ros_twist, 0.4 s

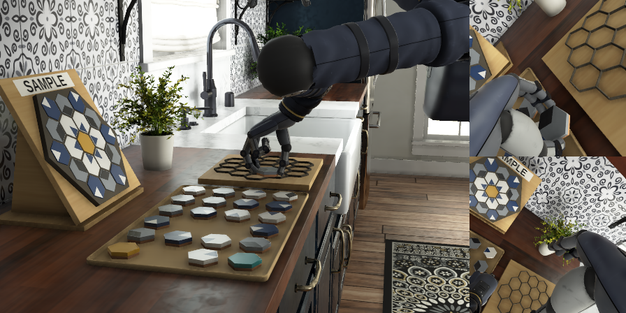R 439 35 1329, 0 0 -100, 100 0 0, 96, tips 15 -12 123, 21 106 124, 4 106 125, -13 107 122, -28 104 102. L 451 67 975, 0 0 -100, -99 13 0, 41, tips 15 -18 124, 24 -75 125, 7 -75 125, -10 -43 55, -22 -42 51. Camera 148 1341 1283, 28 -94 -21, -96 -28 0

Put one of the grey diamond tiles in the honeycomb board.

right_twist: {linear: {x: 0.000, y: 0.000, z: 0.000}, angular: {x: 0.00, y: 0.00, z: 0.00}}
right_gripper: {position: 0.096}
right_thumb: {thumb_x: 0.000, thumb_y: 0.000, thumb_z: 0.000}
right_index: {index_x: 0.000, index_y: 0.000, index_z: 0.000}
right_middle: {middle_x: 0.000, middle_y: 0.000, middle_z: 0.000}
right_ring: {ring_x: 0.000, ring_y: 0.000, ring_z: 0.000}
right_little: {little_x: 0.000, little_y: 0.000, little_z: 0.000}
left_twist: {linear: {x: -0.039, y: -0.229, z: -0.002}, angular: {x: -0.01, y: 0.00, z: -0.41}}
left_gripper: {position: 0.027}
left_thumb: {thumb_x: 0.000, thumb_y: 0.000, thumb_z: 0.000}
left_index: {index_x: 0.000, index_y: 0.000, index_z: 0.000}
left_middle: {middle_x: 0.000, middle_y: 0.000, middle_z: 0.000}
left_ring: {ring_x: 0.000, ring_y: 0.000, ring_z: 0.000}
left_little: {little_x: 0.000, little_y: 0.000, little_z: 0.000}
